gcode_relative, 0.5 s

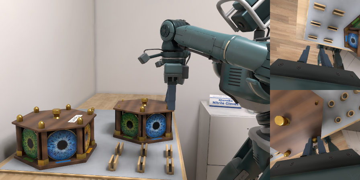R 359 -77 150, 20 -7 -98, -31 -95 0, 17. L 386 288 207, 0 0 -100, -6 -100 0, 36. Base. Camera 467 1045 373, 3 -99 -17, -100 -4 1

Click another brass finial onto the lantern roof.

T1 G91 G1 X0.0 Y0.0 Z8.2 A0.0 B0.0 C0.0 S31.7
